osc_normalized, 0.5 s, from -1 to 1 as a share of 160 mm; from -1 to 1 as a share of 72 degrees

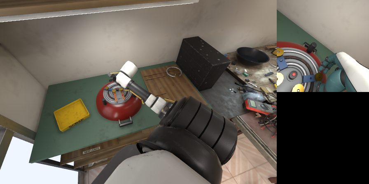R 469 -449 139, 1 1 -100, 82 -57 0, 28, tips 15 25 124, 24 68 125, 6 68 125, -10 40 66, -22 39 59. Base. Head -51 51. Camera 38 -65 732, 40 -49 -78, -78 -63 0

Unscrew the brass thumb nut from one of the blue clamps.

[0.004, 0.002, -0.029, 0.000, -0.001, -0.766, 0.42, 0.001, -0.001, 0.006, 0.000, 0.000, 0.000, 0.000, 0.000, 0.000, 0.000, 0.000, 0.000, 0.000, 0.000, 0.000, 0.000, 0.000, 0.000, 0.000, 0.000]
